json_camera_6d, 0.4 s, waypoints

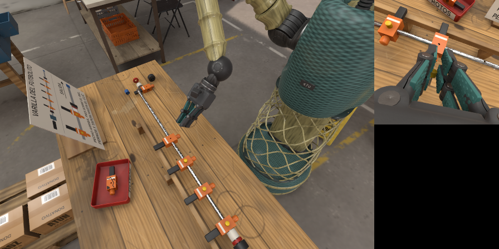R -10 -12 750, -53 79 31, -58 -61 54, 11. Base. Camera 734, -4 -61 -79
{"arm": {"position": [-0.010, -0.012, 0.750], "rotation": [-0.613, -0.109, -0.783, -0.582, -0.608, 0.540], "gripper": 0.011}, "base": [0.000, 0.000, 0.000]}

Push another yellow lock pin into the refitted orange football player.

{"arm": {"position": [-0.029, -0.003, 0.739], "rotation": [-0.405, -0.339, -0.849, -0.611, -0.591, 0.527], "gripper": 0.000}, "base": [0.000, 0.000, 0.000]}
